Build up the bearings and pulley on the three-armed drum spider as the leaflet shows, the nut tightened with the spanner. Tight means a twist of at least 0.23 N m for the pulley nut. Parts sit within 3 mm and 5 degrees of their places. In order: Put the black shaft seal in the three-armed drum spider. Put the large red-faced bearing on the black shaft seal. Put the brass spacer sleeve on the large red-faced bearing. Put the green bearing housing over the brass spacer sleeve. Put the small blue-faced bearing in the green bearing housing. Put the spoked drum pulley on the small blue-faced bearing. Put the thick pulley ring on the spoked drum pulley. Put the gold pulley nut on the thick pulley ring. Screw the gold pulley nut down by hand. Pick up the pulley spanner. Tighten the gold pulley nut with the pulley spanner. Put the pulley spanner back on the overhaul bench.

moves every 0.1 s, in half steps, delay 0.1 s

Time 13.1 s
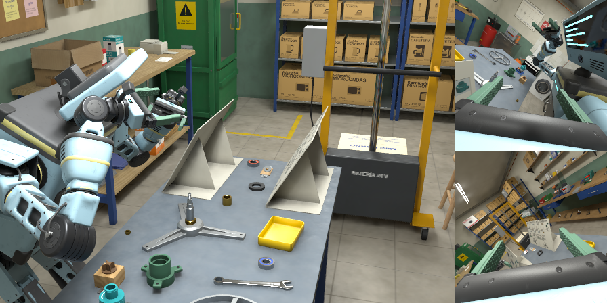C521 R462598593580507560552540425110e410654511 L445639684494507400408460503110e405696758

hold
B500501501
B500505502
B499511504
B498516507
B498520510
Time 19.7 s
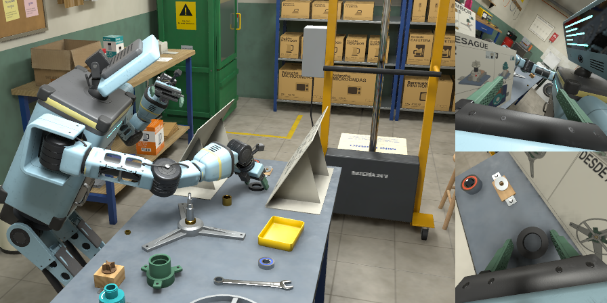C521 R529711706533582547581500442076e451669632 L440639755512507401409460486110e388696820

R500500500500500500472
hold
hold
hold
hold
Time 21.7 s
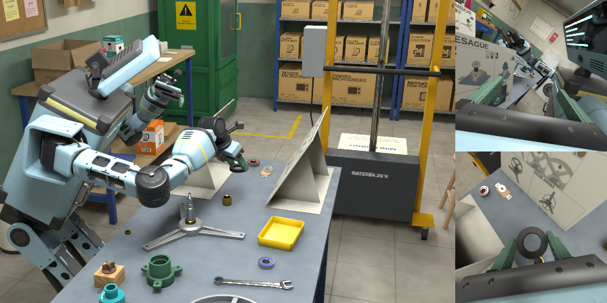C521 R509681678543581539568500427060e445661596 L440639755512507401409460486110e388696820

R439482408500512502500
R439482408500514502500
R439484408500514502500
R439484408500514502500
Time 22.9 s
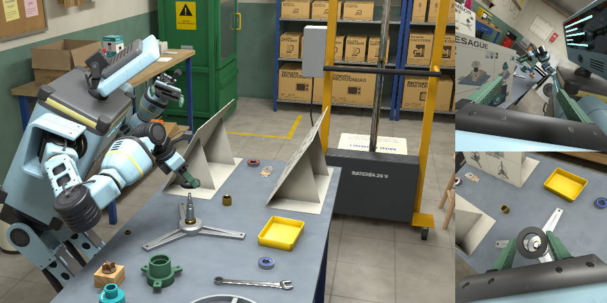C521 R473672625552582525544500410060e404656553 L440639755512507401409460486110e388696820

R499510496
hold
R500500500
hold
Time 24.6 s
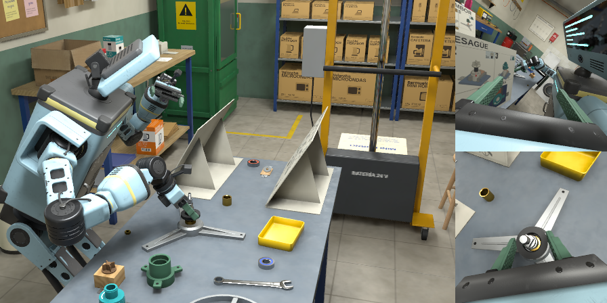C521 R472699624552582524541500409060e396664552 L440639755512507401409460486110e388696820

R500522498
R498522500
R500516500
R500506500
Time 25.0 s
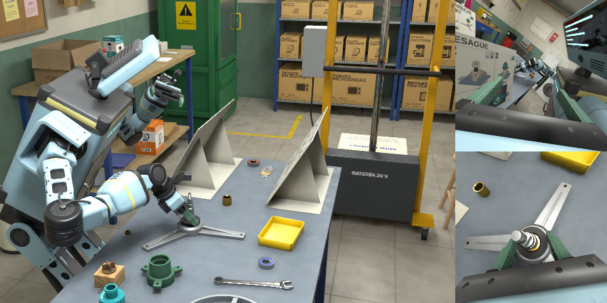C521 R472703624553581524541500409060e395665551 L440639755512507401409460486110e388696820

hold
hold
R500504500500500502515
R500502500
hold
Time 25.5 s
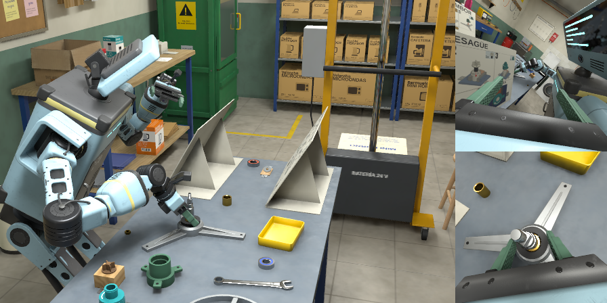C521 R472704624553581524541500409069e395665551 L440639755512507401409460486110e388696820

hold
hold
R500498500
hold
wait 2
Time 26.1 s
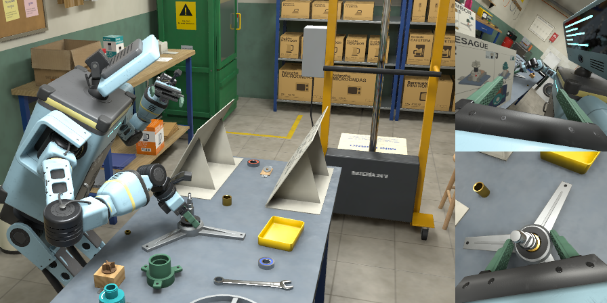C521 R472704624552582524541500409075e395665551 L440639755512507401409460486110e388696820

R489482496
R475462490
R472444487
R478430488
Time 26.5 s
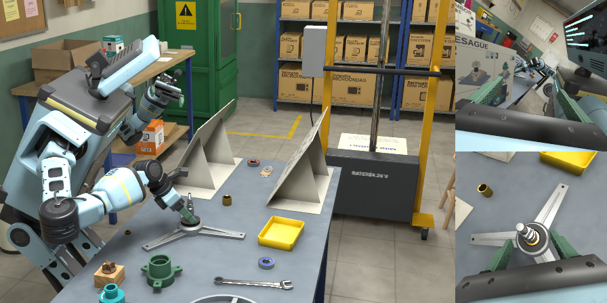C521 R469698623552582524541500409075e393663550 L440639755512507401409460486110e388696820

R491418494
R502410502
R506416503
R506430503
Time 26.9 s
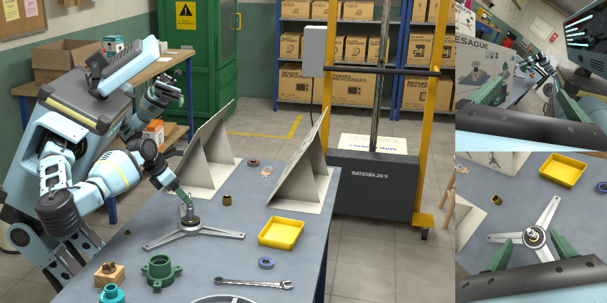C521 R467680622553582524541500409075e393657549 L440639755512507401409460486110e388696820

R504448503
R502462502
R502474500
R502482500498500500500
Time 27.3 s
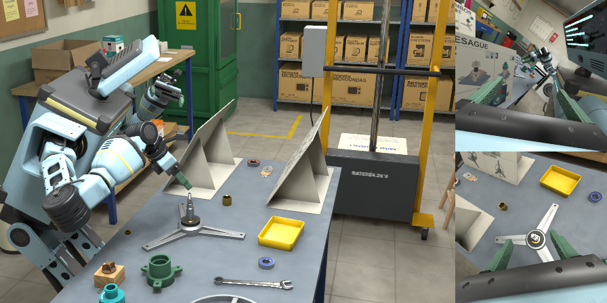C521 R468669622552582524541500409075e399654551 L440639755512507401409460486110e388696820

R502490500
hold
hold
hold
B502500504
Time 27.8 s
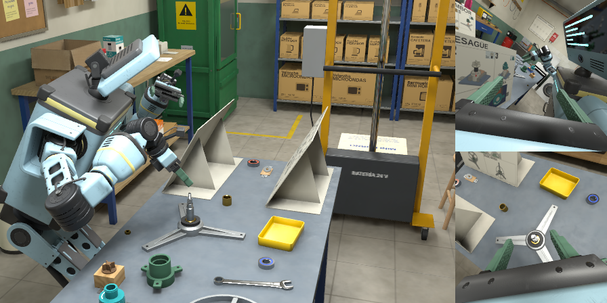C521 R468667622552582523541500409075e400654551 L440639755512507401409460486110e388696820

B508501516
B515504534
B522506549
B528508560
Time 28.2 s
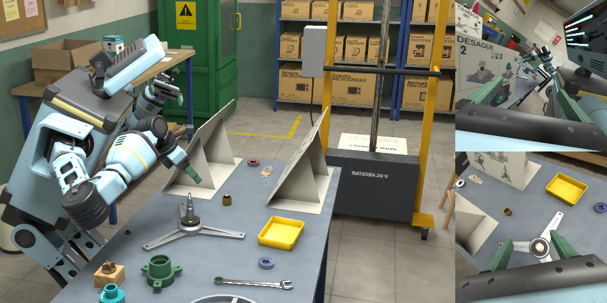C521 R477667630551582527548500412075e410654554 L440639760518507402410461480110e385696822

B530509565
B530509566
B527508560
B522506549
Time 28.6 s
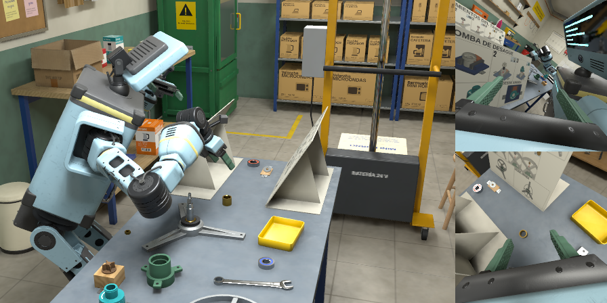C521 R501667658544582536564500423075e449654569 L439639778537507407416460463110e372696827

B515504534
B507502517
hold
hold
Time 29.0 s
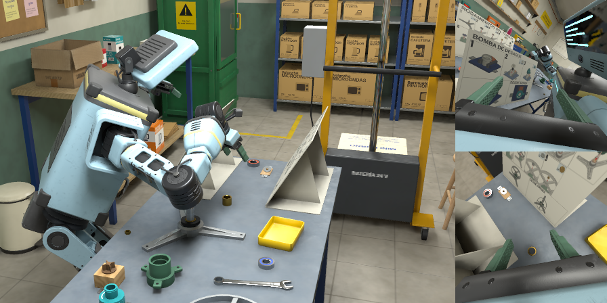C521 R509668672541582540570500429075e469654581 L437639786545507411419460456110e365696829

hold
hold
hold
hold
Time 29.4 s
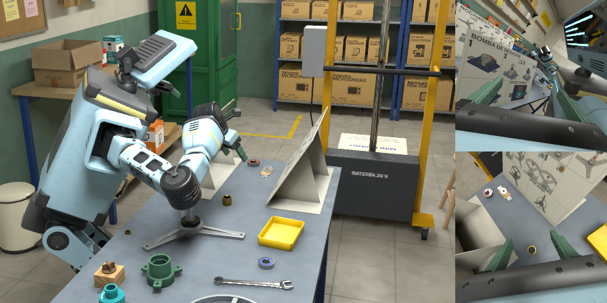C521 R508667671541582540570500429075e468654581 L437639786545507411419460456110e365696829

hold
R507498530500496500500
R513498563500492500500
R518504593500488500500
R520510605502484498500
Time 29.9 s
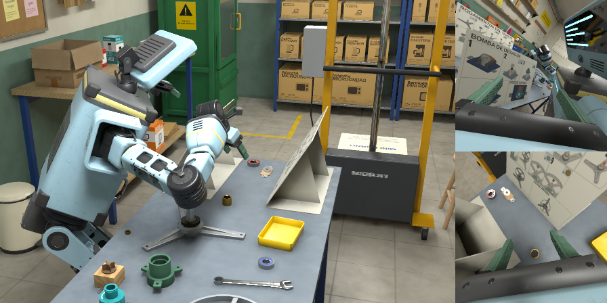C521 R510667677540582541572500431075e475656587 L437639785545507411419461456110e365696829

R519512609502482498500
R519514609502482498497
R521516611502484498500
R523516612502484498500e535506591
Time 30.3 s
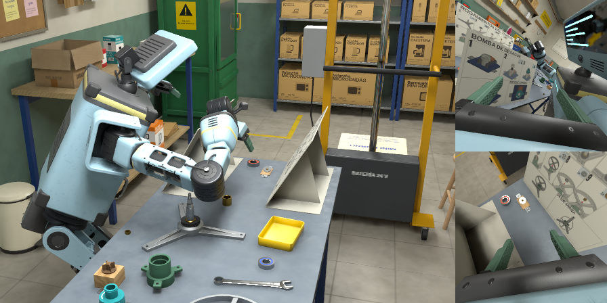C521 R514670701535581547580500441072e488660607 L437639785545507411419460456110e365696829

R521514611502482498500
R521512609502482498495
R523512610502482498500
R523512610502484498500
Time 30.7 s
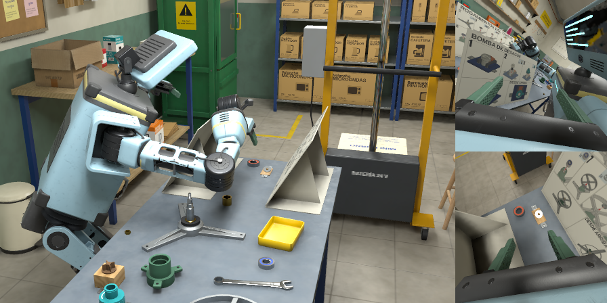C521 R519673725529581552587500451067e494661627 L437639786545507411419460456110e365696829

R523514610502484498500
R524516608504482499500
R521532599504484499500
R519550587502486498497
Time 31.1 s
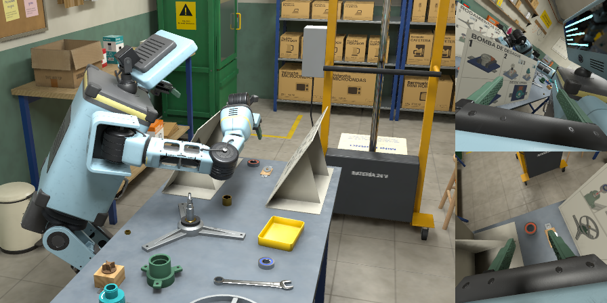C521 R524676749522580556593500463067e496661648 L437639786545507411419460456110e365696829

R514570557502488498497
R509584530502492498500
R506576509502496498500
R502556502
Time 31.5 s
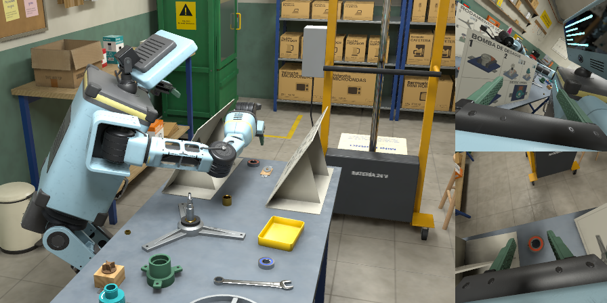C521 R527691762517579558596500472064e493666659 L437639786545507411419460456110e365696829

R500536500
R500524500500500500500
R502512500
hold
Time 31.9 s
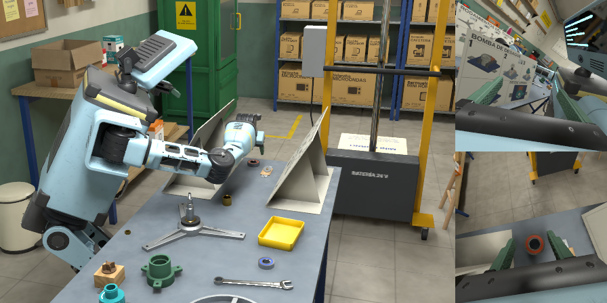C521 R527700763517579559596500473064e492671659 L437639786545507411419460456110e365696829

hold
hold
R500514498
R500526498
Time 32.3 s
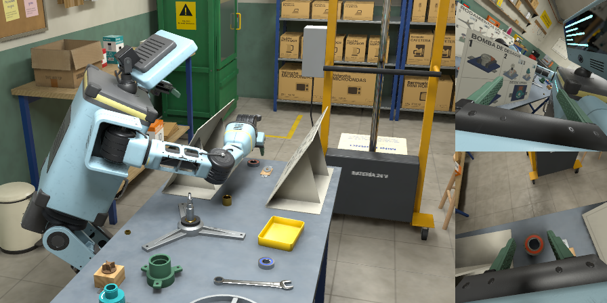C521 R528700763517579559596500473064e492671659 L437639786545507411419460456110e365696829

R501530496
R500524498
R500522500
R500522500
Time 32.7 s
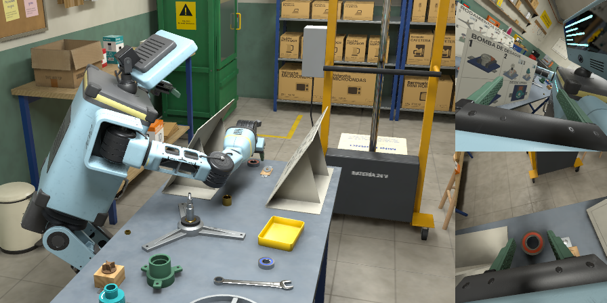C521 R528706762517579559596500473064e491674658 L437639786545507411419460456110e365696829

R500520500
R500516500
R500510500
hold
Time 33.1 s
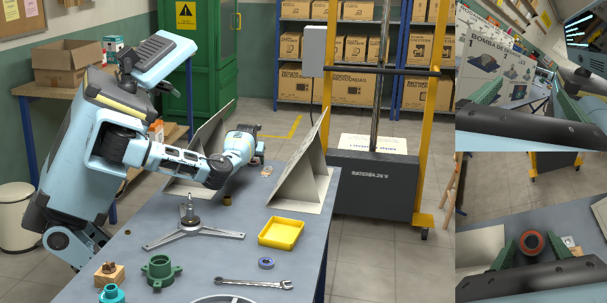C521 R528710762517579559596500473064e491676658 L437639786545507411419460456110e365696829

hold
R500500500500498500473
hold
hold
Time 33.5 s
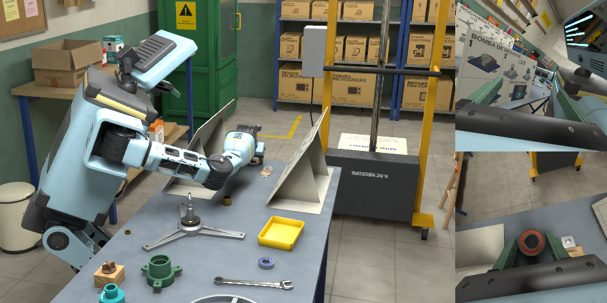C521 R528711762516579559596500474052e490676658 L437639786545507411419460456110e365696829

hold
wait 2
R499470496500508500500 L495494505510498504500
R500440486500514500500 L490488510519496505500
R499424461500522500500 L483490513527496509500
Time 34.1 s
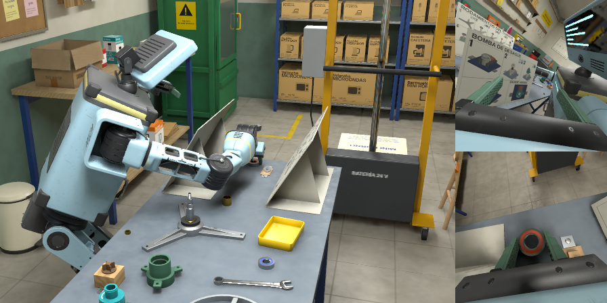C521 R528709762517579559596500472051e491675658 L436639786545510411420461455110e365695830

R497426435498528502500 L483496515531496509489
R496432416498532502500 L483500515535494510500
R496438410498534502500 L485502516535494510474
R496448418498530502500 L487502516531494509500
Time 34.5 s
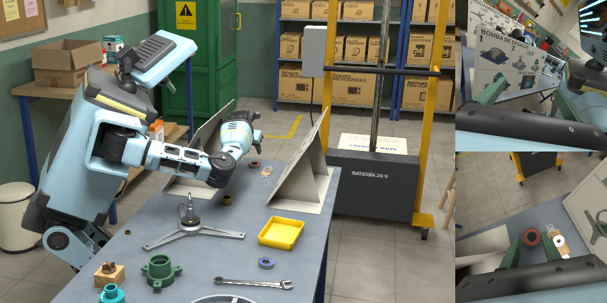C521 R527693749529579554588500453037e494669648 L433638789547533418424468443099e364684837

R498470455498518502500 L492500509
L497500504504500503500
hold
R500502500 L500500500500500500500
